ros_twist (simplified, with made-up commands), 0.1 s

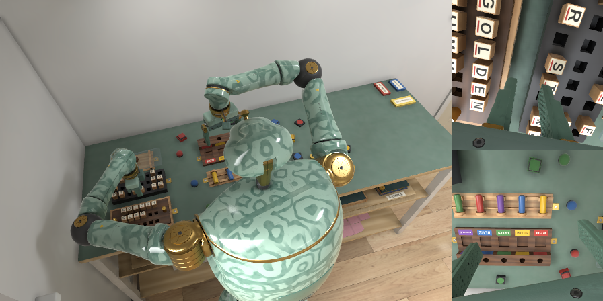R 410 -37 319, 0 0 -100, 0 100 0, 110. L 523 314 74, 0 0 -100, 97 -24 0, 26. Base. Camera -276 251 1140, 58 -25 -77, -46 -88 -6

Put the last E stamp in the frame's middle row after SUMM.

right_twist: {linear: {x: 0.000, y: 0.000, z: 0.000}, angular: {x: 0.00, y: 0.00, z: 0.00}}
right_gripper: {position: 0.110}
left_twist: {linear: {x: 0.211, y: -0.053, z: 0.001}, angular: {x: 0.00, y: 0.00, z: 0.00}}
left_gripper: {position: 0.026}
cmd_vel: {linear: {x: 0.000, y: 0.000}, angular: {z: 0.00}}
